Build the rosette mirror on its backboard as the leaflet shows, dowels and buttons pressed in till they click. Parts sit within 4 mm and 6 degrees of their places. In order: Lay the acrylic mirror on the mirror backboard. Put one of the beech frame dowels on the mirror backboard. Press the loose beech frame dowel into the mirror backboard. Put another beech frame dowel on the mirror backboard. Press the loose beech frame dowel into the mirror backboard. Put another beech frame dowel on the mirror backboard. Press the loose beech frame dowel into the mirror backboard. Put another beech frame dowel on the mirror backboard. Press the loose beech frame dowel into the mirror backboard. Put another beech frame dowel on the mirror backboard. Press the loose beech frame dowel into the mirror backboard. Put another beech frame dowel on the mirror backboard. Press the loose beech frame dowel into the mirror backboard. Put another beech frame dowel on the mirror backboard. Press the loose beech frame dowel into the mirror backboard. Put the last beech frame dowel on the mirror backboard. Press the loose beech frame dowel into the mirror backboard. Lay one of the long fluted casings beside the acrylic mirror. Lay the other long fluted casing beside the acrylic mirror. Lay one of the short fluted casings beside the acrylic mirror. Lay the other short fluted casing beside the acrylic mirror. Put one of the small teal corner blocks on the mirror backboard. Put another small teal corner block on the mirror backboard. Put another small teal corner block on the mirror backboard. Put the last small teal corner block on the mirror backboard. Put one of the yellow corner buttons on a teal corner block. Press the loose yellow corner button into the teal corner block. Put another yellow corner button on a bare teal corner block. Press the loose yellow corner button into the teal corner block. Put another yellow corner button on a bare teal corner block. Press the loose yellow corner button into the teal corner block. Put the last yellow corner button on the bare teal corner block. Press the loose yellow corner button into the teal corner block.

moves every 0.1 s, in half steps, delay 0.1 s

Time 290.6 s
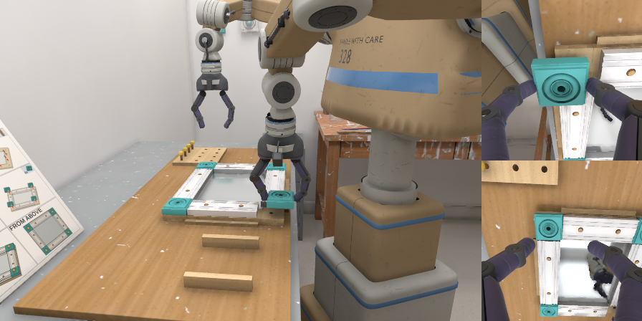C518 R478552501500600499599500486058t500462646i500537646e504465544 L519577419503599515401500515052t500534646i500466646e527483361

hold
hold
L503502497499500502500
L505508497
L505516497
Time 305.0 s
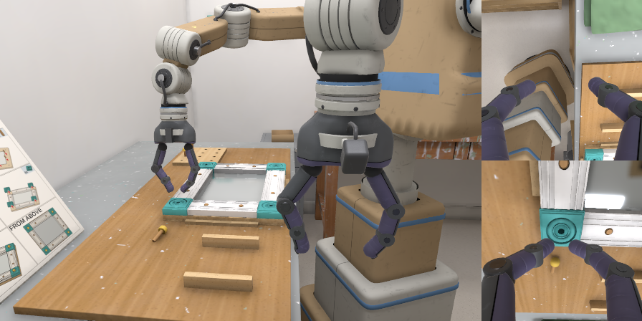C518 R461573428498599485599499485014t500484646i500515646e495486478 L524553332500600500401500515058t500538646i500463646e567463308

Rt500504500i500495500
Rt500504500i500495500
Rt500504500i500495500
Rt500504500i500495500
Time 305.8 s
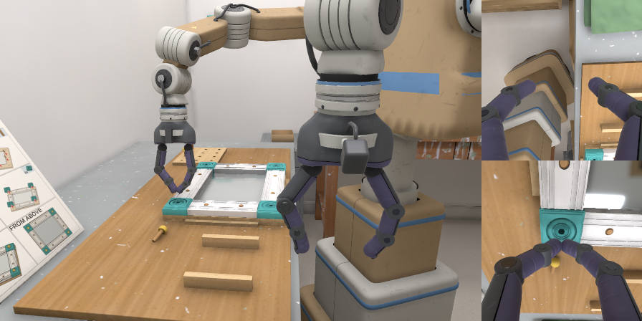C518 R461574428499599485599499485000t500492646i500506647e496487478 L524553332500600500401500515058t500538646i500463646e567463308

R503512505
R503510505
R503508505t500503499
R505506504i500495498
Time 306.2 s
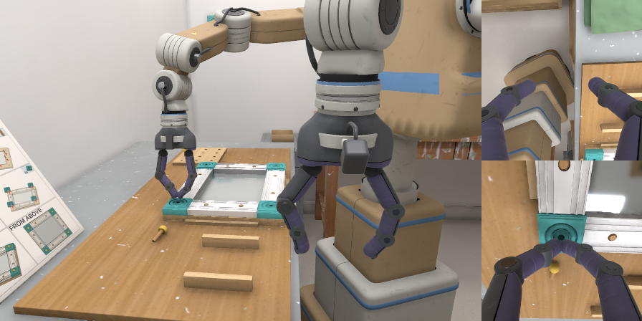C518 R461577428499599485599499485000t500493646i500506647e496489477 L524553332500600500401500515058t500538646i500463646e567463308

R503504503
R503502503
hold
Rt500502499
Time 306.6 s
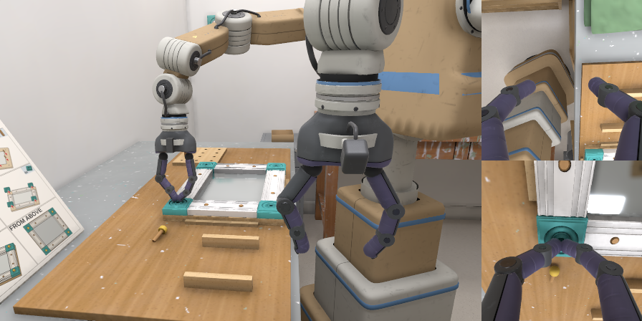C518 R461578428498599485599499486000t500493646i500506647e496489477 L524553332500600500401500515058t500538646i500463646e567463308

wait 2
Rt500503498
R504496508
hold
Rt500502499
R503498505i500496498
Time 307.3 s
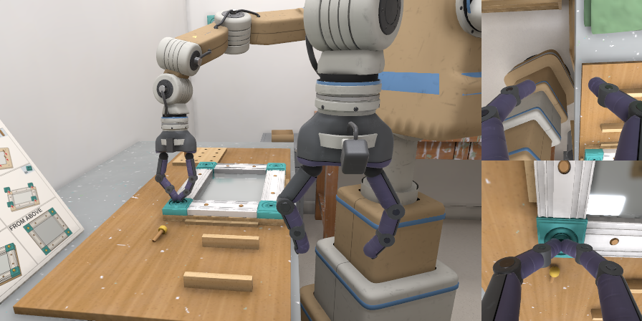C518 R461578428498599485599499485000t500492646i500505647e496489478 L524553332500600500401500515058t500538646i500463646e567463308

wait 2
R503500503
R503502503
hold
R505500504t500506497i500490495
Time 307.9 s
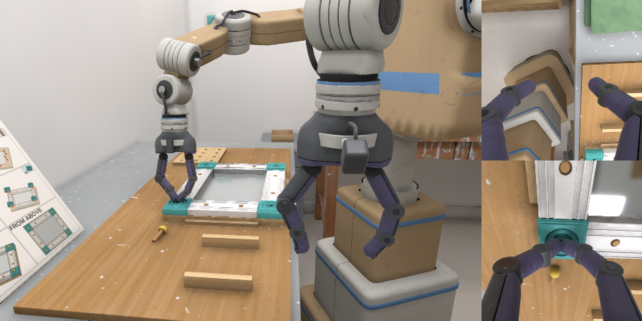C518 R461579428498599485599500485000t500492645i500505646e496489477 L524553332500600500401500515058t500538646i500463646e567463308

Rt500510495i500485492
Rt500511495i500484492
hold
hold
R505502504
R505504504
R505506504
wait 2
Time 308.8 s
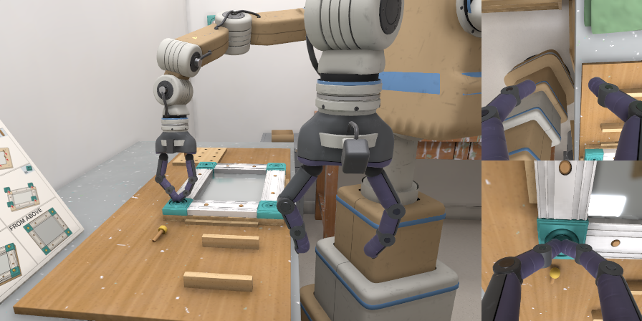C518 R461579428498599485599500485000t500493645i500504646e496490478 L524553332500600500401500515058t500538646i500463646e567463308

R505508504
R505510504
hold
Ri500484493
hold
R505510504500500500500
hold
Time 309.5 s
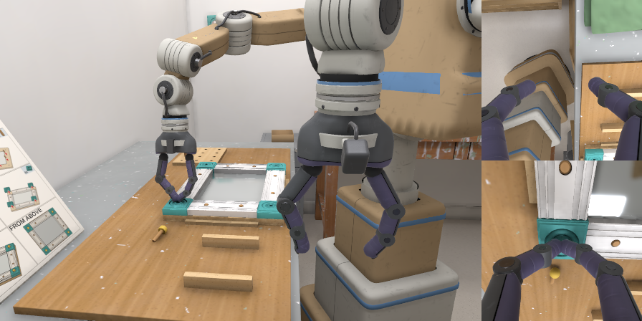C518 R461579428498599486599500485000t500493645i500504646e496490477 L524553332500600500401500515058t500538646i500463646e567463308

hold
R505490506t500508497i500487494
R503470503498500499500t500499499i500499498
R498458485489506501500t500488501i500513500
R495462467482512503500t500485501i500517501
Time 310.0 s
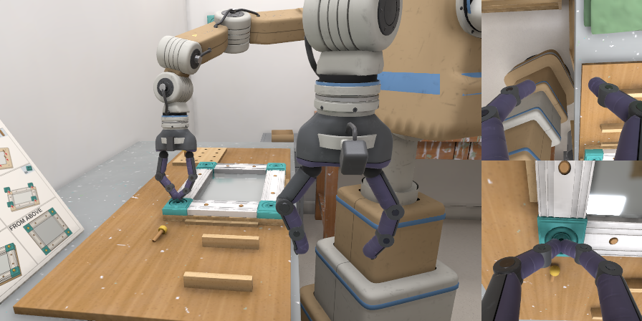C518 R461576428498599485599500485000t500492645i500505646e495488479 L523553332500600500401500515058t500538646i500463646e567463308

R493476454475514505500
R489490446474516504500
R489502446475516505500i500504500
R490512451477514507500
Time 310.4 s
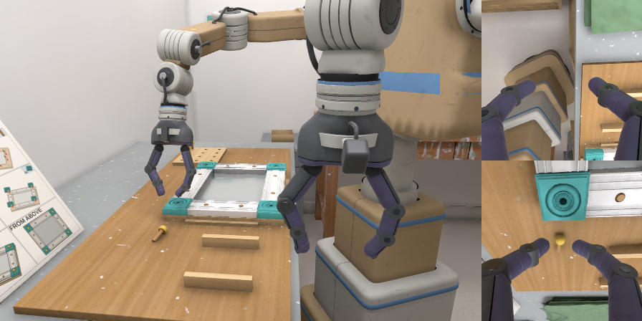C518 R459571418493595470597499475026t500478646i500520647e494488482 L524553332500600500401500515058t500538646i500463646e567463308

R495518467482510505500
R499522483489506503500
R500512494495502503500
R502502501
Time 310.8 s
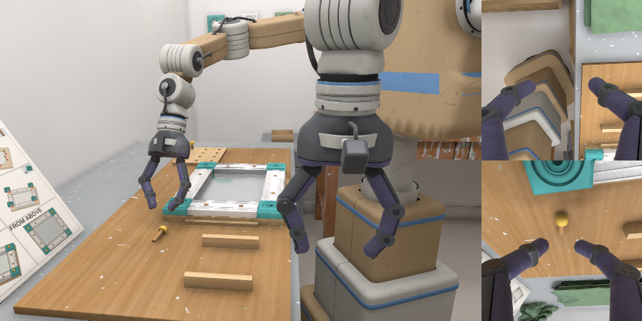C518 R457576409487590459595499468028t500477646i500522647e495495482 L524553332500600500401500515058t500538646i500463646e567463308

hold
hold
R503504503
R502512501
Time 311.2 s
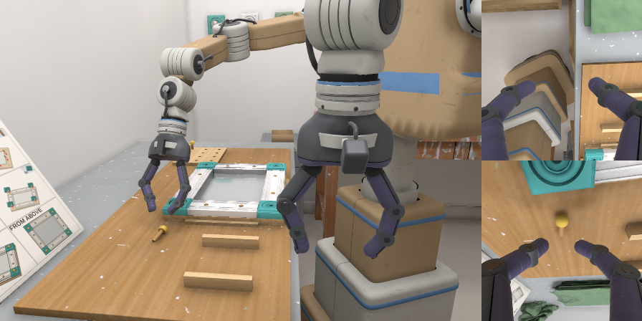C518 R456577409486590459595500468028t500477646i500522647e495495482 L524553332500600500401500515058t500538646i500463646e567463308

R503522499499502502500
R502528501
R501532503
R503532503
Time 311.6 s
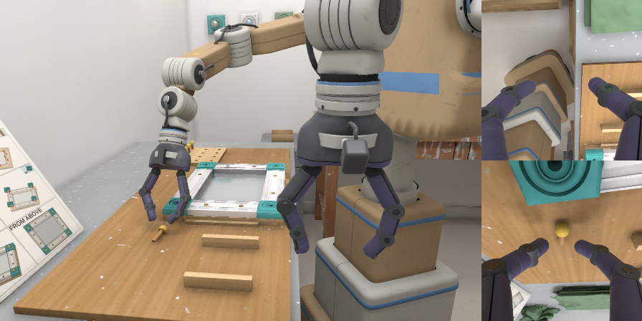C518 R456583408486590459594500467028t500477646i500522647e497499479 L524553332500600500401500515058t500538646i500463646e567463308

R501524503
R503514503
R503504503
R503500503
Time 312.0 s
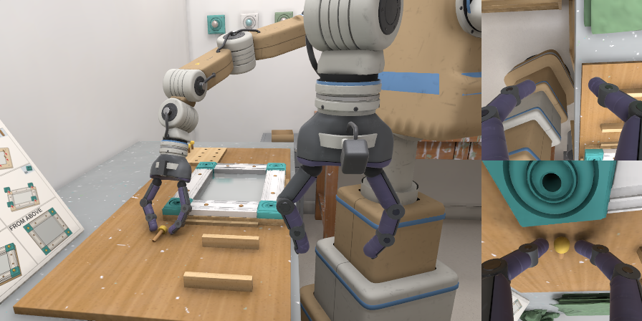C518 R456587408485590459594500467028t500477646i500522647e498502477 L524553332500600500401500515058t500538646i500463646e567463308

hold
Rt500506500i500495500
hold
Ri500495500
Rt500506500i500495500
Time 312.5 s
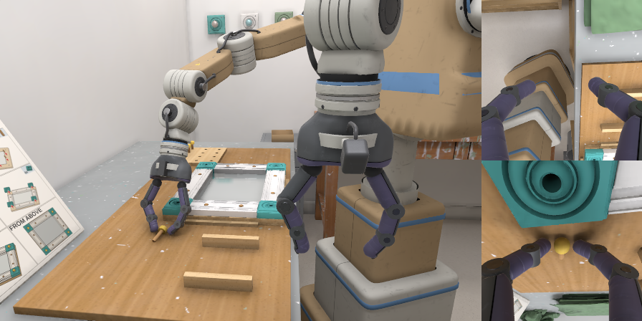C518 R456587408485590459594500467020t500482646i500518647e498502477 L524553332500600500401500515058t500538646i500463646e567463308

Rt500506500i500495500
Rt500506500i500495500
Rt500503498i500495498
Rt500506497i500490496
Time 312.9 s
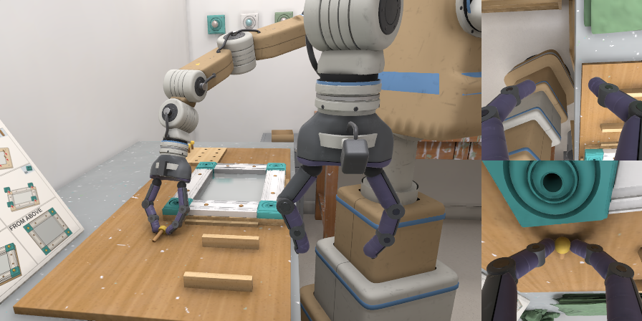C518 R456587408485590459594501467015t500485647i500516647e498502477 L524553332500600500401500515058t500538646i500463646e567463308

Ri500489495
Rt500507498i500491497
Rt500506498i500492497
Rt500507497i500491497
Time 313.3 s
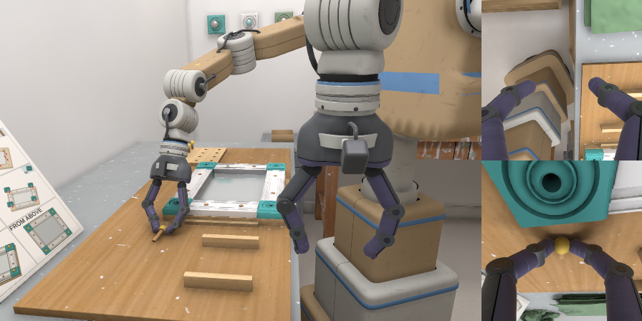C518 R456587408485590459594500467013t500485646i500515646e498502477 L524553332500600500401500515058t500538646i500463646e567463308

Ri500490496
R503496503i500491497
R503490503t500504499i500494498
R503482505
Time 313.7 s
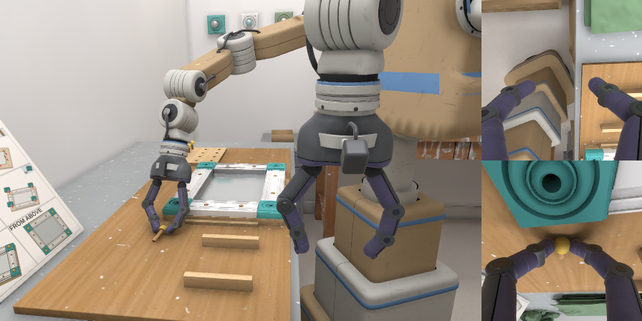C518 R456587408485590459594500467013t500485646i500515647e498502477 L524553332500600500401500515058t500538646i500463646e567463308

R503478505
R503478503
R503476503
R503470503
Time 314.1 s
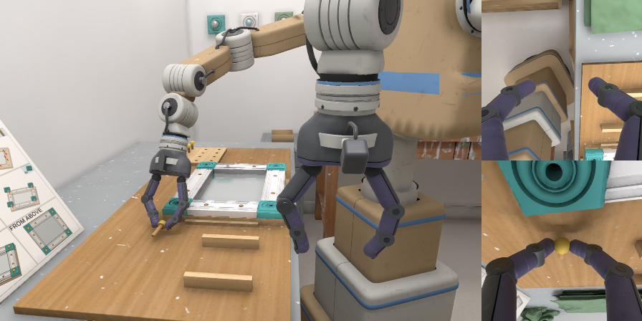C518 R456584408485590459594500467014t500485646i500515647e497500479 L524553332500600500401500515058t500538646i500463646e567463308

R503450503
R505432506501502498500
R505430516505512497500
R508442530512524495500
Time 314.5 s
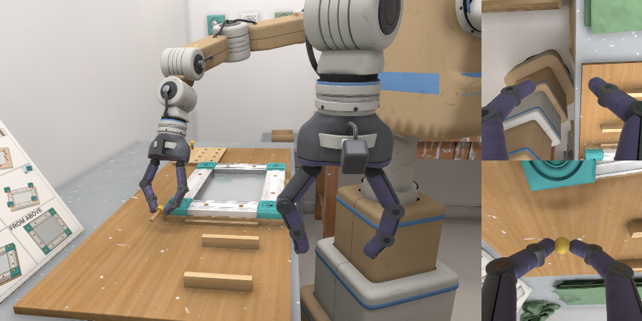C518 R456572409485590460594500465014t500485646i500515647e494492483 L524553332500600500401500515058t500538646i500463646e567463308

R508460534515530492500t500506498i500493498
R510478536516532490500t500507497i500492497e506474481
R510490536516532490500i500490496
R508496536514532490500t500508497i500489496
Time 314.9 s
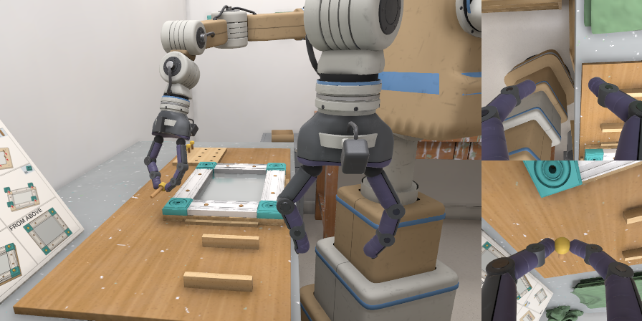C518 R457565415482594471585500447014t500485646i500515647e494487482 L524553332500600500401500515058t500538646i500463646e567463308

R508498536514532490500t500506498i500491497
R509496538514532488500t500504499i500494498
R510496536512532487500e513484473
R509498538512534487500e515480473
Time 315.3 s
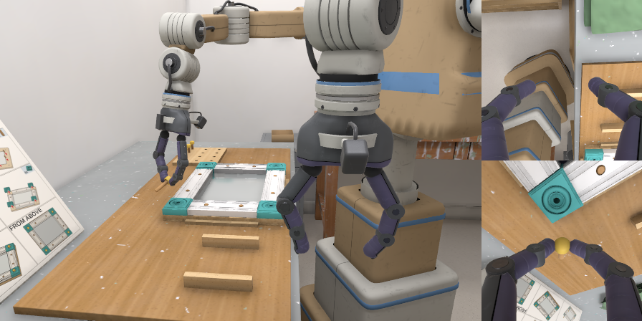C518 R459565423486598486567499426014t500485646i500515647e496484477 L524553332500600500401500515058t500538646i500463646e567463308

R507496540510532486500e510484474
R507496540510532486500e513492473
R507498538509532486500e512494474
R507498538507534483500e514496475
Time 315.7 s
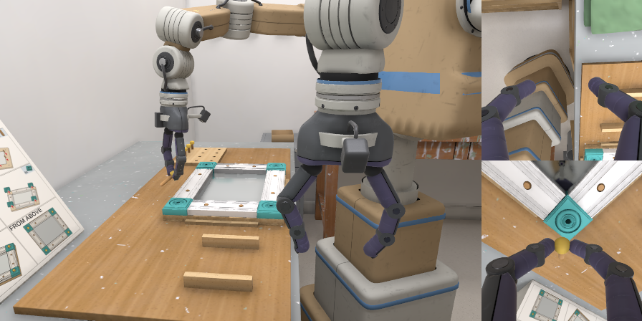C518 R460565430493600496550500413014t500485647i500515647e497481474 L523553332500600500401500515058t500538646i500463646e567463308

R507496540507532483500e511496478
R508496540507532485500e507502485
R508498540505532485500e505506491
R508498542503532482500e504508495
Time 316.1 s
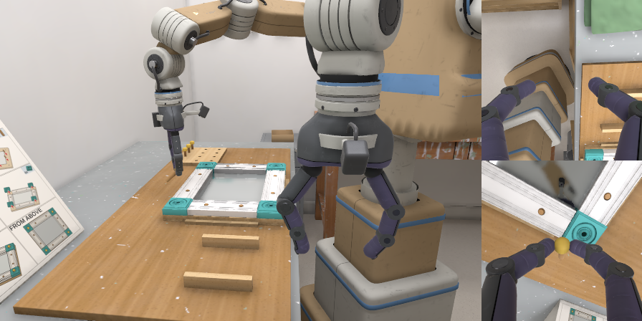C518 R461565439506600501523500403014t500485647i500515647e498480472 L524553332500600500401500515058t500538646i500463646e567463308

R510500543503532482500
R510498543501532484500e495514509
R510498543501532484500e492506519
R509498545500534481500
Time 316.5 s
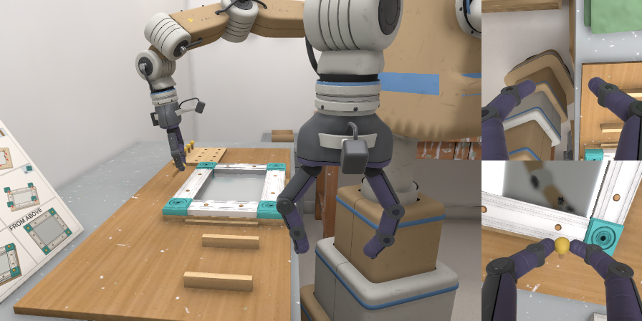C518 R462565447519598499499500400014t500485647i500515647e497481474 L524553332500600500401500515058t500538646i500463646e567463308

R510498543499532483500
R510500543496532484500e487510534
R510500543496532484500e482504538
R510498543495532484500e485506541
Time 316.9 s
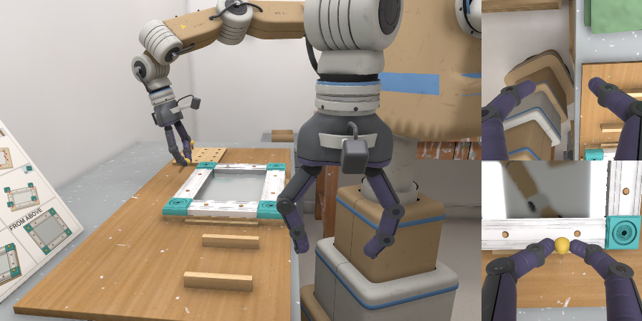C518 R463565455529595493477500403014t500485647i500515647e495482480 L524553332500600500401500515058t500538646i500463646e568463308

R510498543493532483500e486508546
R510498543493532483500e486504552
R512498543492532485500
R512498543492532485500
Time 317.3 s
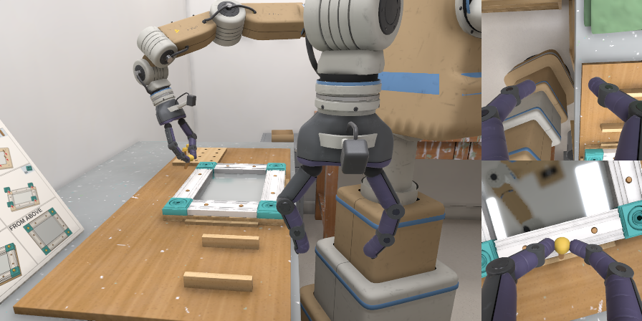C518 R464565463538590481454500411014t500485647i500515647e492483491 L524553332500600500401500515058t500538646i500463646e568463308

R512500541490532484500e494508567
R510500541490534486500e497508577
R510498543489532488500e502514574
R512498543487532488500e506516577
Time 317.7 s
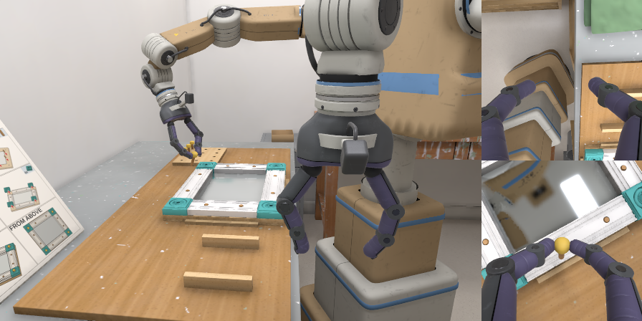C518 R465565472540584463431501427014t500485647i500515647e490485511 L523553332500600500401500515058t500538646i500463646e568463308

R514498542486532490500e513518586
R513498540486532490500e521520582
R513500540485532489500e526526579
R513500540484532491500e531530576
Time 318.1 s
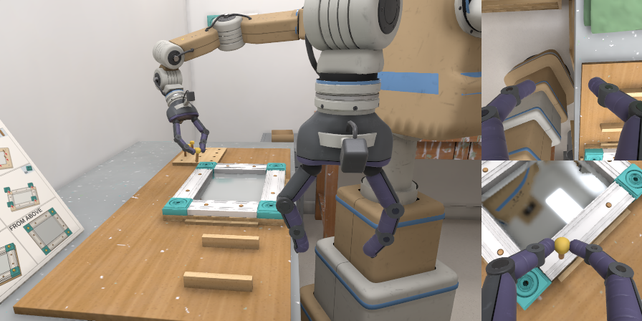C518 R467565480536577448417500444014t500485647i500515647e493487527 L524553332500600500401500515058t500538646i500463646e568463308

R512498541483534493500e542532580
R511500539483532493500
R513500540483532493500
R512500537483532495500
